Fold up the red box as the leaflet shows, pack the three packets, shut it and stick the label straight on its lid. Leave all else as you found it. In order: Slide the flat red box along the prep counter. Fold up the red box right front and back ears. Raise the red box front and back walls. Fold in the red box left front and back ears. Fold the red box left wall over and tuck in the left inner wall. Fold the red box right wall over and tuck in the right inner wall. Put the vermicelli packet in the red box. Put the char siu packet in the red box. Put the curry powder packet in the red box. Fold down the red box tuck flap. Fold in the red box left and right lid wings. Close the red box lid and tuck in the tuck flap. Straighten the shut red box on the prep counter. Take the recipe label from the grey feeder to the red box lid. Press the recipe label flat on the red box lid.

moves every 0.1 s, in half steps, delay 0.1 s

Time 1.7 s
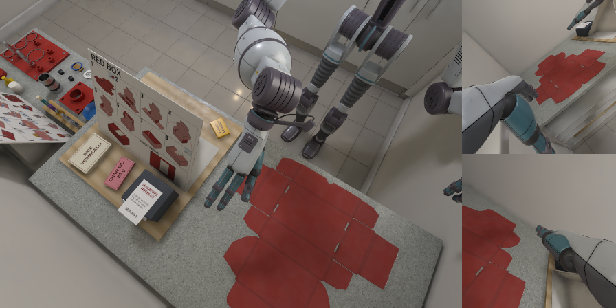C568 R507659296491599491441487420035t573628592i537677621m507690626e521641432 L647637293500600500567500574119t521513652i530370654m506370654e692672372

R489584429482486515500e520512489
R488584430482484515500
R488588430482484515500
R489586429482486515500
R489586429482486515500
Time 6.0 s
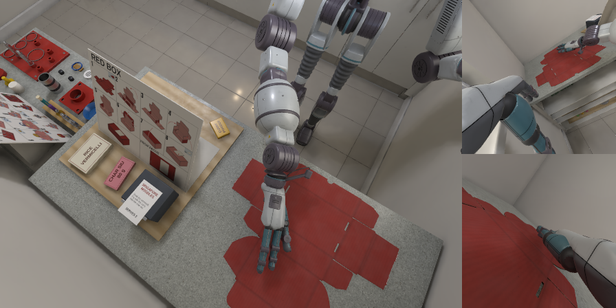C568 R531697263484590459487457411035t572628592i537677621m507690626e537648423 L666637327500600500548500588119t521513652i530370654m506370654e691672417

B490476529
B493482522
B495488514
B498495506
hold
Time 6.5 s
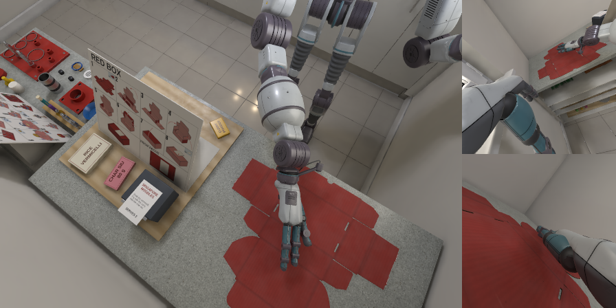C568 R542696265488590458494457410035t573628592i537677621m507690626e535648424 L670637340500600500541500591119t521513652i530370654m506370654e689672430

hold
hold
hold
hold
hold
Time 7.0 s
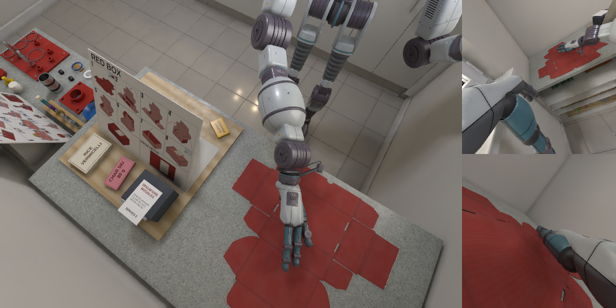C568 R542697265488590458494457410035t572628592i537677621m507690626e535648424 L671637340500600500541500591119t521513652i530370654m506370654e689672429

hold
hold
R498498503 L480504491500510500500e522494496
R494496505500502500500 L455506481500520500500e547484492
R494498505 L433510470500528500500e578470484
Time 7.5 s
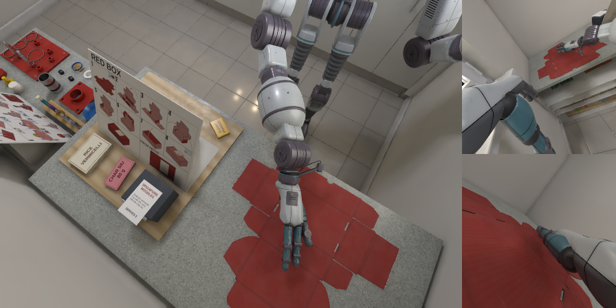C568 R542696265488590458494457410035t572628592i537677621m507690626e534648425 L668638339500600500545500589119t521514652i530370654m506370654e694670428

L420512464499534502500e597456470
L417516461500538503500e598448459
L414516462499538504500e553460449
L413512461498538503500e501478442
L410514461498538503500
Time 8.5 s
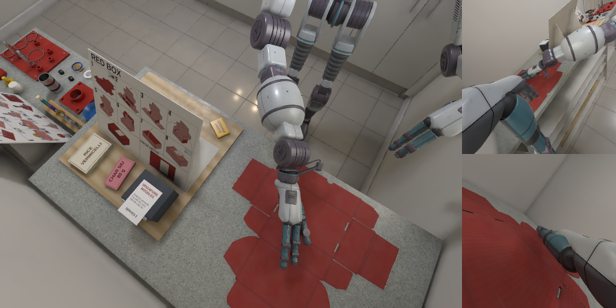C568 R541696266487590458494457410035t572628592i537677621m507690626e534648425 L625645319500600500590500543119t521514652i530370654m506370654e700656399

L412512462499538502500
L413514461499538502500
L416514460500536503500
L428510467500530503500
L444506475499524502500
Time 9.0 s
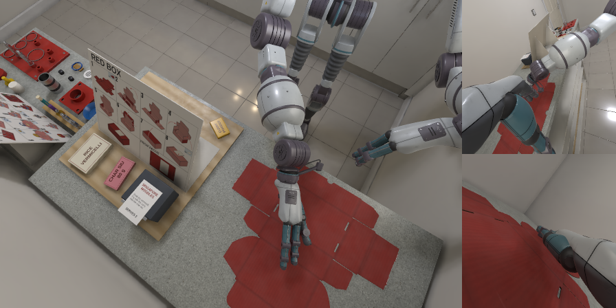C568 R541696266487590458494457410035t572628592i537677621m507690626e534648425 L602649309499600501599501511119t521514652i530370654m506370654e685650383

L469504488
L490500498499504502500
hold
hold
hold
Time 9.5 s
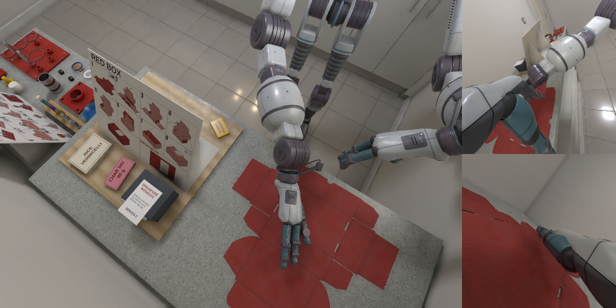C568 R541696266488590458494457410035t572628592i537677621m507690626e534648425 L596649307499600500600501502119t521514652i530370654m506370654e682649381

hold
R500502500
hold
hold
hold
R500528500
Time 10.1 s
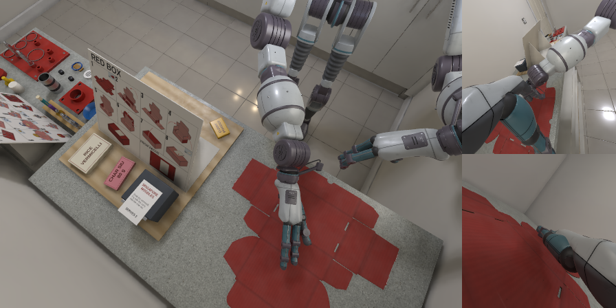C568 R541696266488590458494457410035t572628592i537677621m507690626e534648425 L596649307498600500600502503119t521514652i530370654m506370654e682649381

R500554500
R500560500
R501540498 L501500498
R500532497
R500534503i500501499e502498497
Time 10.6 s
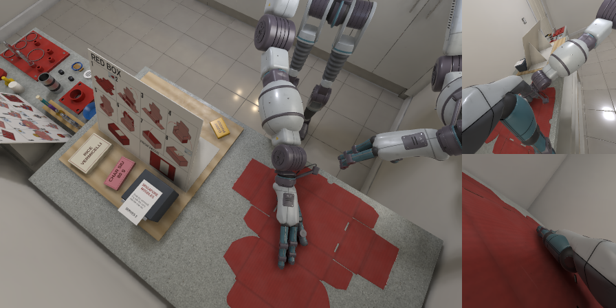C568 R541707265488590458494457410035t572628591i537677620m507690626e539648424 L597649306498600500600502503119t521514652i530370654m506370654e682649380

R507530517i501500499e488506511
R511528532e486522530
R519528550t502498502e493540551
R525526562t503497503i502499501m500499501e498550562
R529526567t504497503i502499500e500550566
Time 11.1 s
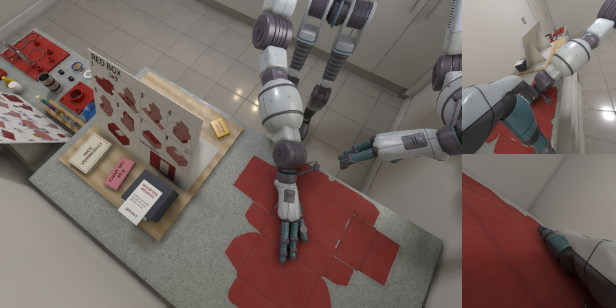C568 R545708271490590457492457410034t570630590i537679618m506691624e536654432 L597650307499600501600501503119t521514652i530370654m506370654e682649381

R529526567i502498501m500498502e503546566
R530526565t505496503i502499499e504540564
R527526566i502498500m500498503e505536562
R527526566t506496503i502499498e506534561
R530526565t506496503i502499498e509532560
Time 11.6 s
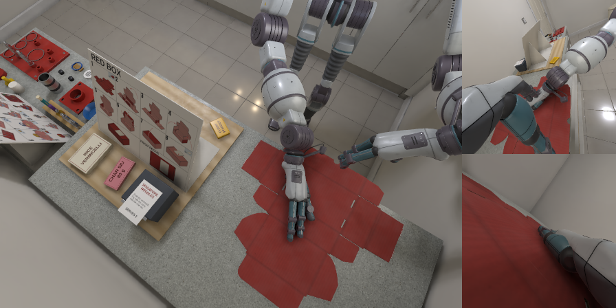C568 R552708287490590457491456410035t570629591i538679618m506691625e536663447 L597650307499600501600501503119t521514652i530370654m506370654e682649381

R530528565t507496503i501499498m500498502e509530560
R528526564t507495503i501499500m500497503e510528559
R526526557t508495504i500499501e510524551
R519526545t506495504i499499502e510518541
R512526528t510493504i499499503m500496504e506510526
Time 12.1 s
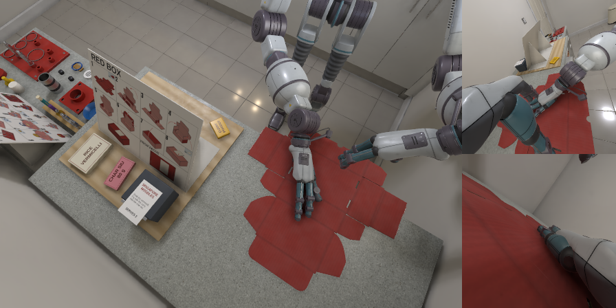C568 R560708301490590458491457410034t571629591i539678616m506691624e538669460 L597650307499600500600501503119t521514652i530370654m506370654e682649381

Rt507494504i499499503e505506513
Rt507494504i499499503 L500502497
R503528507t507495504i498499503m500497504
R501528506503500510500t505496504i498497505m500496505
R501528498t506495504i498498503m500497504
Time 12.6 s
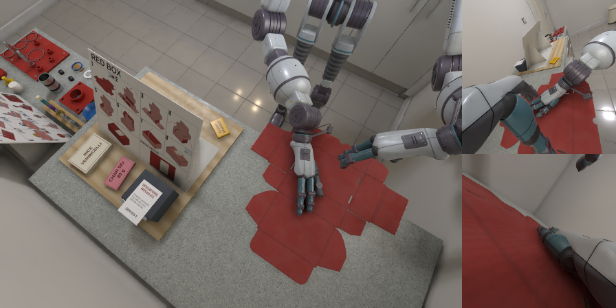C568 R561707303491590457491456410035t572628592i538678618m506690625e538670461 L597649307499600500600501503119t521514652i530370654m506370654e682649381

R500530490503500510500t508494504
R500530490504500508500t509494503i500498502
hold
R502530494t507496502i500499501
Rt506496502m500499501
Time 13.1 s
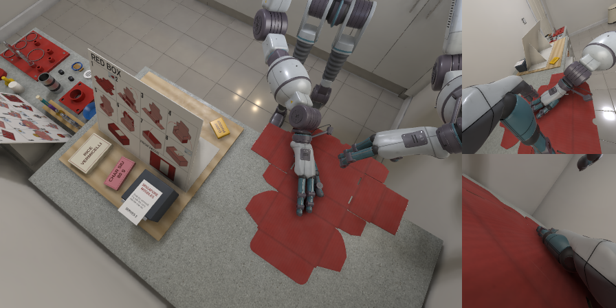C568 R560707302491589455491454412035t573627592i537677620m507688627e539670461 L596649307499600500600501503119t521514652i530370654m506370654e682649381

Ri500500501
R501526498m500499500
R501510498507502507500t505497502
R502492501504502505500t505497502i500497504m499500500
R498470506503502500500t505497502i500496504m499499502e486496502
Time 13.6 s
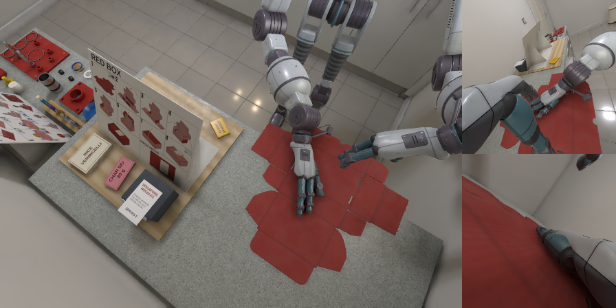C568 R560707302491589456491455411036t575626593i537677620m507688627e539670461 L596649307499600500600501503119t521514652i530370654m506370654e682650381

R488450516501504491500t502499501i500501498m500501499e473494510
R474444533504506481500t496503499m500501499
R467458550506510470500t494504498e456500538 L495512504
R462466554509510467500m500501499e450498540 L485534507
R463470552509510467500t499501499e456498542 L475556512
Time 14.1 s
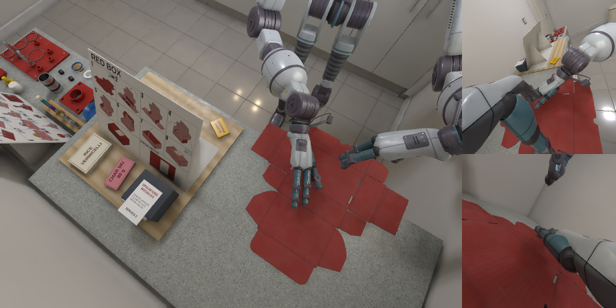C568 R556695309503591458479459411036t575627593i537677619m506689626e529669468 L596650307498600500600502503119t521514652i530370654m506370654e681650381

R463470552509512467500e465498543 L464578516
R465472553508512464500 L457592519500498500500
R462472554508512464500t499500500 L457598519e478534541
R462470554509510467500t499501500 L461594517e478532538
R462472554509510467500t498501500 L475578512
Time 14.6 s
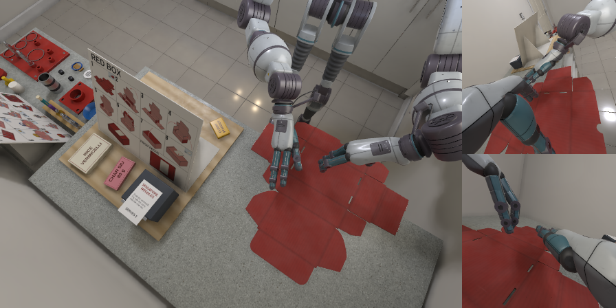C568 R547686323527588462459475412036t574627592i537677619m506689626e521669479 L586671311498600501600502504119t521514652i530370654m506370654e676657390

R463472552507510466500 L488562506
R463472552510512465500t497501500 L499544502
R465474549509510467500 L502540501
R470478543507508473500t501500500 L502540501
R478486531505506479500t501500500 L499540502
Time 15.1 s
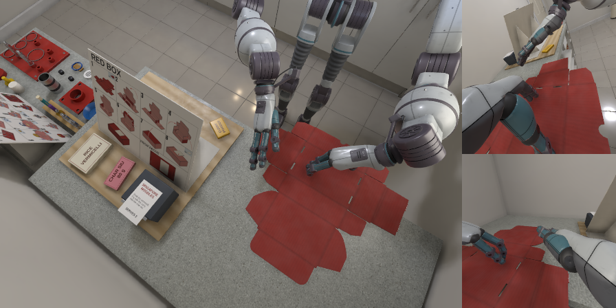C568 R538678337549579464446495416035t572628592i537677619m506689626e516669490 L584684311498600500600502504119t521514652i530370654m506370654e676660394

R488494516 L499526502
hold
hold
Lm500499501
hold
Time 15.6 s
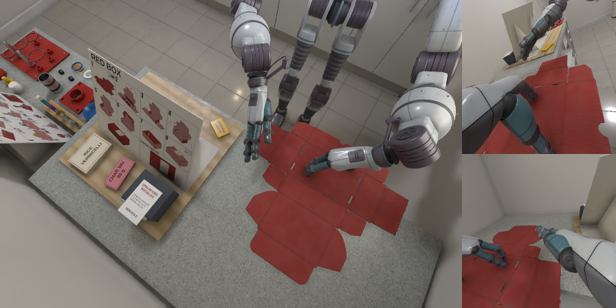C568 R536676340553576464444500417035t573628592i537677619m506689626e515668492 L584686312497600499600503504119t521515651i530370654m506370654e676660395

Lt501498501
R499498494 Lm500498501
R497498493
Lt502498501
Lm500498502
hold
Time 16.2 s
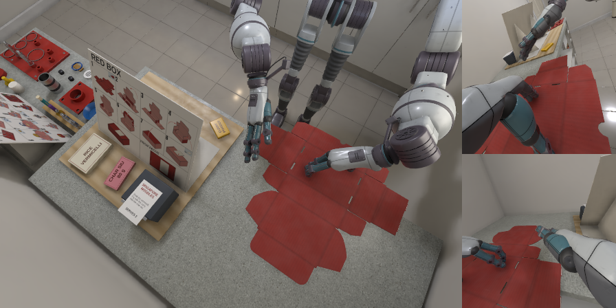C568 R536676340553577464445500417035t573628592i537677619m506689626e515668492 L584686312497600499600503504119t521515652i530370654m506370654e676660395

hold
Rt509495501i500499501 L500522500t502498501
Rt530472512i497494505m500496503
Rt534432532i495489508m500485506 Lt502497501m500497500
Rt505394546i494489507m500478505
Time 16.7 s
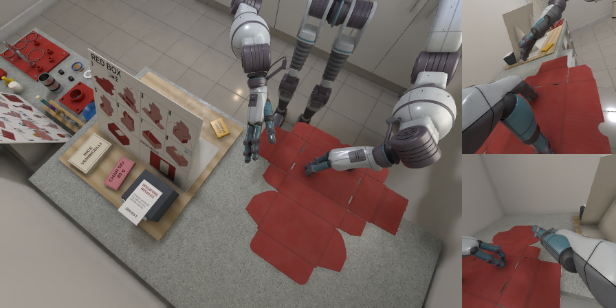C568 R536676340553577464445500417056t601600606i534671625m506683630e515668492 L584686312497600499600503504119t521514652i530370654m506370655e676660395

Rt452377537i495490506m500481501
Rt420395509i497493503
Rt433436491i499496502m500494499
Rt464470486
Rt487489492
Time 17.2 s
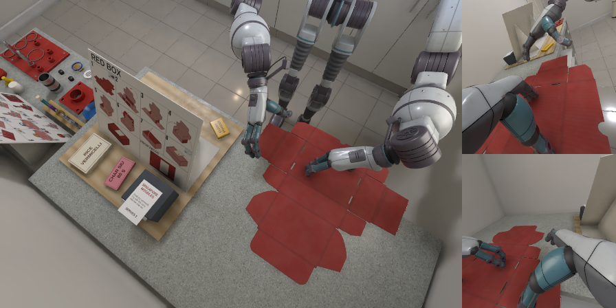C568 R536676340553577464445500417119t526459635i530660631m506661632e515668492 L584686312497600499600503504119t521514652i530370654m506370655e676660395

hold
Rt497499497
R502510497494500505500t499499499 L499522502497500500500
R507520497485500511500 L502522504489500505500
R509524501481500513500t500500499 L503522507484500508500
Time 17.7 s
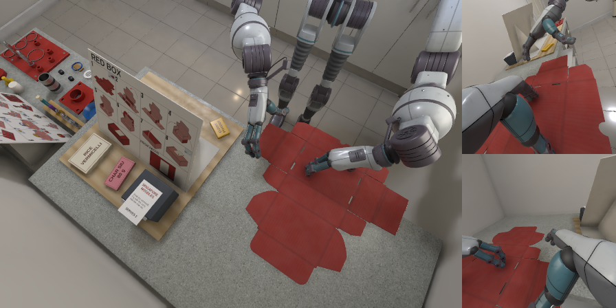C568 R537678340550577460445493417119t521455631i530660631m506661632e517669494 L584686312495600495600505503119t522515652i530370654m506370655e678661397

R509516501483502510500 L504522505483500510500m499497500
R506514499487502508500 L502522504485500511500
R506516499489500509500 L500522503485500511500
R506520499485500511500 L502522504481500513500e514522554
R509526501479500512500 L502522504476500517500
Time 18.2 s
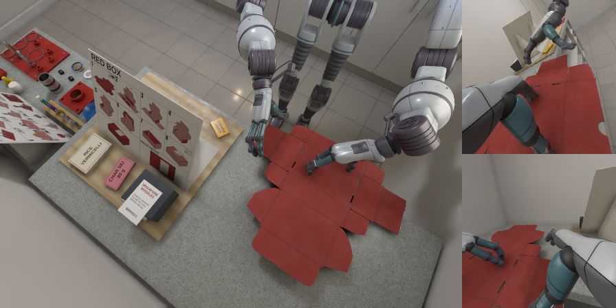C568 R538681340543575449446476419119t521456630i530660631m506661631e522672501 L584687312484596478599517502119t522514652i530370654m506370655e683666407

R512530501477500516500 L502522504477500518500t502496501
R512530501476500517500 L502520501482500515500
R509546484482500512500 L498518499490500508500
R504570466
R520562451
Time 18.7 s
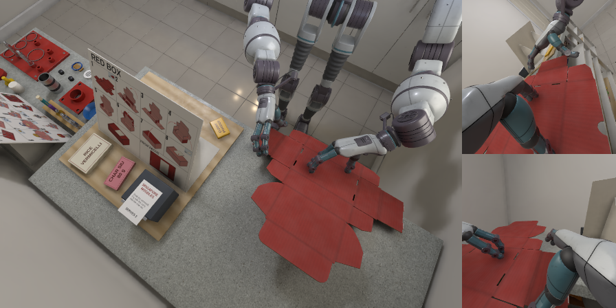C568 R541691337535570437450457425119t521456630i530660631m506661631e531674504 L585687313474590465596527498119t521514652i530370654m506369655e686669417

R543538449
R549504466 Lm499499500
R541476487t501501501 Lt501496501
R539458500i505495504e522504501 L495516497t501492502m501499500
R544454499t505500501i506494504e527504497 Lt502489503
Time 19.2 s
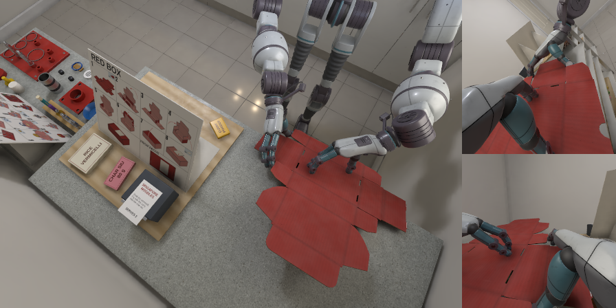C568 R549689331535569437449458425119t518455629i525664627m506661631e540676499 L585687313475590465596527498119t521518650i530370654m504369654e686669417

R557462489i507493505e540508484 Lt502488503m502499500
R564470479t504501501i506494505e549508476 Lt502488503
R561478472e552506471 Lt502490502
R557486467499500502500e555504468 Lt502492501m502502501
R551504462498500503500t502500500i501500500 Lt501494501
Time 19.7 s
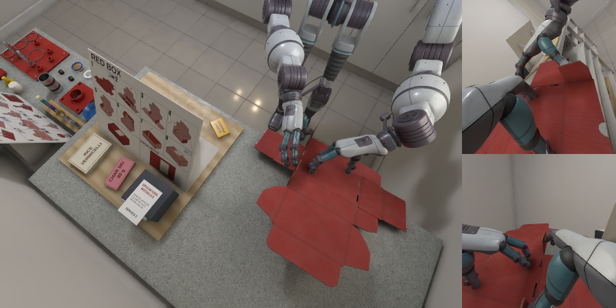C568 R564682326535569437450457425119t522456630i532657633m506661631e552678493 L585687313475590465596527499119t522512651i530370654m505368653e687669417

R543520459498500503500i500501499 Lt501495501m502502502
R530534460496500502500 Lm502502502
R516544463i499501499 Lt501494502
R507538473i499501499 Lm502502501
Rt500501500i498502499
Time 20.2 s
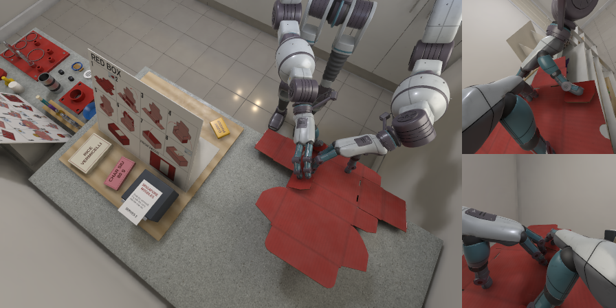C568 R571689318534568435451454426119t523455629i531658631m506661631e560678486 L585687313475590465596527499119t522513651i530370654m506369655e686669417

R492488511m499499501
R480458535504500498500t499501501m499498501
R465458549503502495500t499500500
R457480548501504491500 L494516498505502496500
R452502544501506488500 L494516498509502494500t501495501
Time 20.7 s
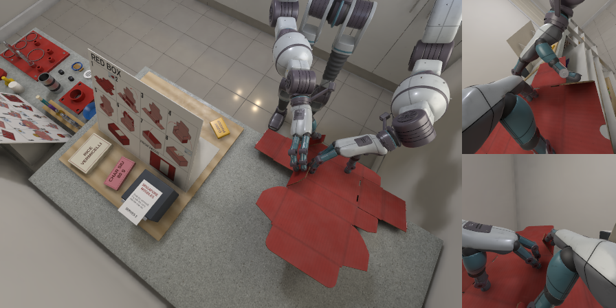C568 R566682327535568436448457426119t522456630i530660631m506660632e556678493 L585687313475590465596527499119t521513651i530370654m506369655e686669416

R451506542501506488500t499500500 L493516495509502494500m502503501
R463506528500504493500 Lt502496501
hold
hold
R500502497
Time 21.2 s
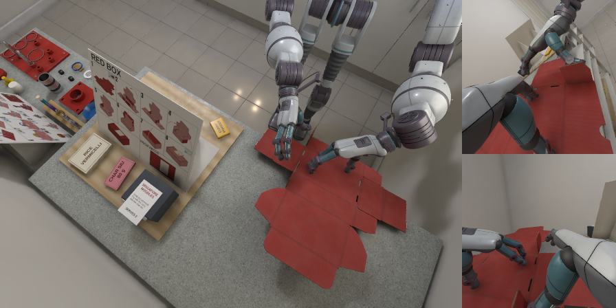C568 R559683333537566435444460428119t522456630i530660631m506660632e553678500 L585687313477592468597524500119t522513651i530370654m506369654e686668414

hold
Lm501503501
hold
R498504499
Lm501504501
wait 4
Re496500499 Lm500504501
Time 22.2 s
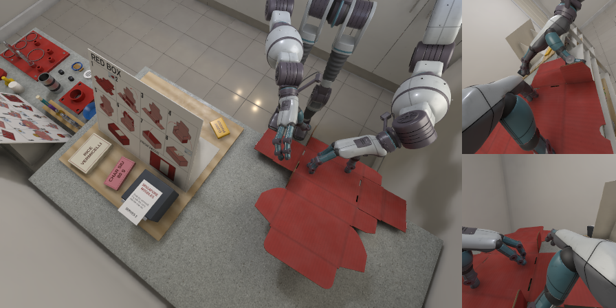C568 R559683333537566435444460427119t522456630i530660631m506660632e553678500 L585687313477592468597524500119t522513651i530370654m506369654e686668414

Re476498500
Re451494500
Re435492498
Re429488497
Re430486495
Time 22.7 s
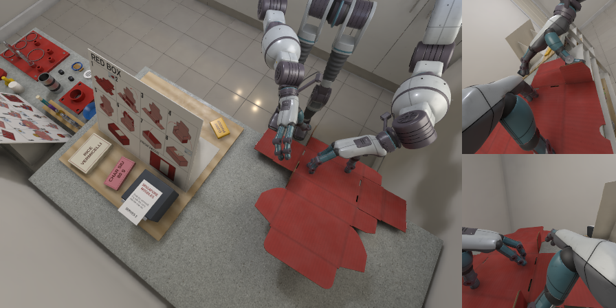C568 R559683333537567435444460427119t521456630i530660631m506660632e541677500 L585687313477592468597524499119t521513651i530370654m505369654e686668414

Re430484492 Lm501504501
R500504497e429482489
Re430480488
Re430478485
R498502496e429474482
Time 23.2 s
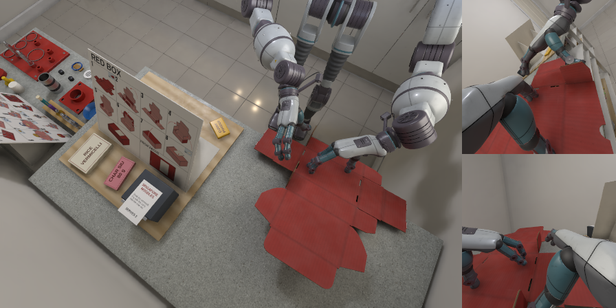C568 R559683333536566435444460428119t521456630i530660631m506660632e524672498 L585687313477592468597524499119t522513651i530370654m506370654e686668414

Re431472481
Re432468479
Re431468476
R500500497e432464474
Re435462471
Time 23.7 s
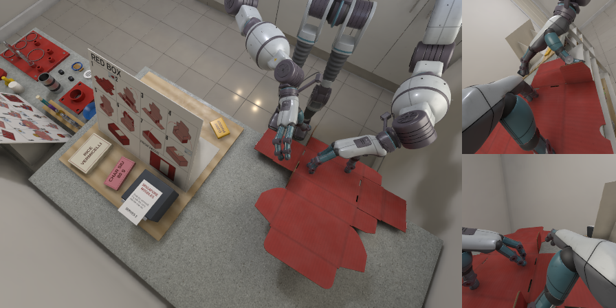C568 R559683333536567435444460428119t521456630i530660631m506660632e506664492 L585687313477592468597524500119t521513651i530370654m505369654e686668414

Re437460468
Re438458466
Re439456465 Lm501505501
R496506495497498498500e454464475 L495516497505500496500
R487522494486492492500e490494510 L495516494514500490500
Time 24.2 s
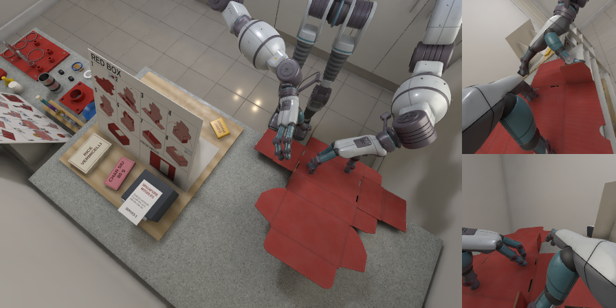C568 R559683333537566434444459428119t521456630i530660631m506660632e492654485 L585687313477592469597524500119t521513651i530370654m506369654e685668414

R483538496477490491500e535530544 L495514494519500487500t502496500
R489544502476496488500 L495514494519500487500m501505502
R498538503478504489500 L496516495517500490500t502495501
R500532503480508491500 L496516495516502492500t502495501
R504532501482512490500e633562544 L498518496513502492500
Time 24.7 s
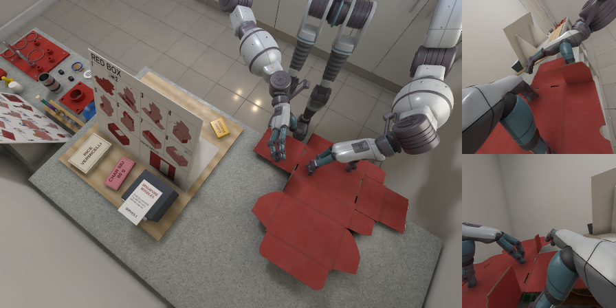C568 R557691333543548424441451436119t521456630i530660631m506660632e511667497 L584686312486597482599515503119t521513651i530370654m505370655e682665405

R519526491486516488500 L497518498510500492500
R533516481490516486500 L497520498m502505501
R528502481498512486500 L498520499
R516490484505506486500 L500520500500502500500
R504478488510500485500e469492485 L499520502499502502500
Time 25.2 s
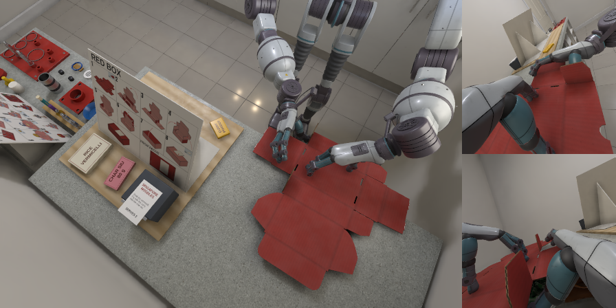C568 R563692330540539417430455445119t521456630i530660631m506660632e532674498 L584686312488598485599512503119t522513651i530370654m506369654e681664403

R500472490516496484500 L499520502498500503500
R498468489519494484500t502500500 L499520502495500504500
R497462483520496482500 L502520501493502507500
R497462480519498484500t507500501 L503524502490502510500
R494466477t509500501 L503526502491502513500
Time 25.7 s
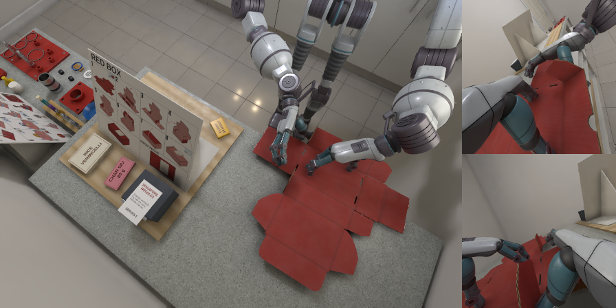C568 R562685327548543424427473438119t515456630i530660631m506660632e514668491 L584685312487597478599514503119t522513651i530370654m506371655e683665406

R493472475508498496500t510500501 L503528502491502513500m501503501
R491480474504500501500t512500500 L502526501491502513500
R489488478504500505500t510500500 L502522501492502511500t504498501
R492498490505496506500t508501500e463476479 L502522501493502510500m500501500
R493504500508492510500 L503520500493502510500
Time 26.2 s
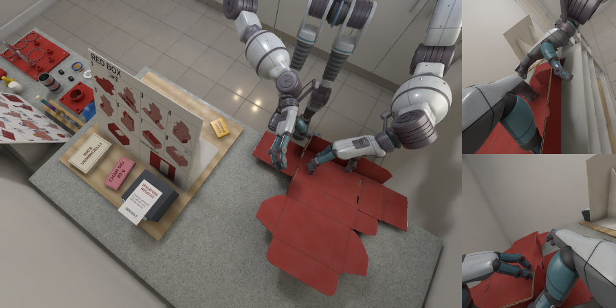C568 R560681323549547427429473435119t524455629i530660631m506660632e507664485 L584687313480593470598521501119t521511651i530370654m506372655e685667412

R490510508511488515500 L501520498t504498500m500501500
R485518514515484520500t501501500 L501520498498500506500m500500501e496508519
R482518515516484523500 L498520499498500506500t504498500m500500501
R484518513513484519500t499500500 L498518499497500505500t505498501
R491512509509490511500t499500499 Lm499500500
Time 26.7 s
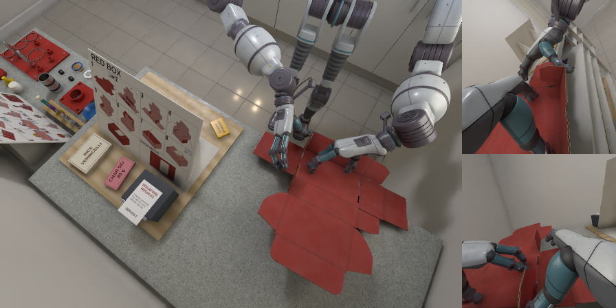C568 R558684327549561438443469424119t526456631i530660631m506660632e490652480 L585687313476591466597525499119t521511651i530370654m506371655e686668416

R494506501t497499499 L497518498502500501500
R498504499t497499499 Lm499499500
Rt498499499
Lm500498500
hold
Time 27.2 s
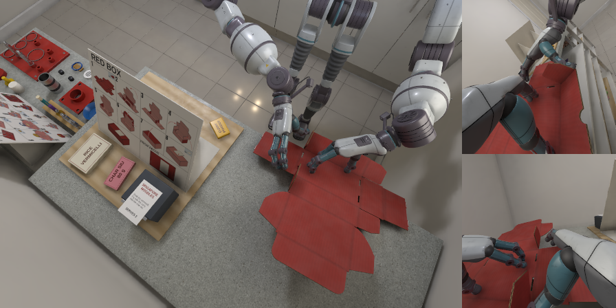C568 R557685328548563440445469423119t522456630i530660631m506660632e488650480 L585687313475591466597526498119t521511651i530370654m506371654e686668416

R497504493503498500500
R490508476511492505500 L497518498498500503500m500498501
R484512460519486508500 L498518499493500507500
R484514457524488504500e448424417 L498518499493498507500m500497501
R487520466524490500500 L497518498494498505500
